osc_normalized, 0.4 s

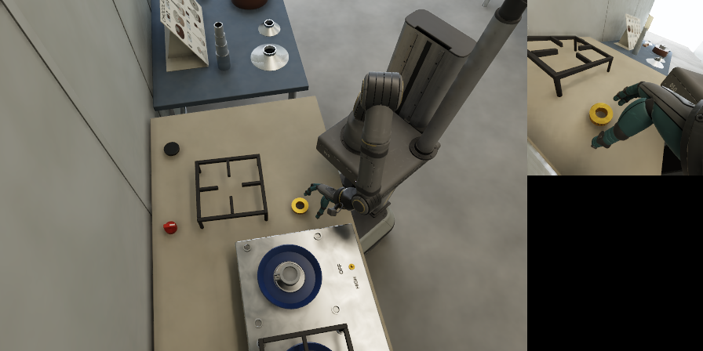R 333 61 81, 44 -15 -89, -32 -95 0, 73, tips 13 -4 105, 18 82 105, 3 82 105. Base. Camera 765 376 1181, -30 -39 -87, -78 63 -2

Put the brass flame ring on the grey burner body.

[-0.028, -0.021, -0.034, 0.006, 0.008, 0.000, -0.81, 0.000, 0.000, 0.000, 0.000, 0.000, 0.000, 0.000, 0.000, 0.000, 0.000, 0.000, 0.000]
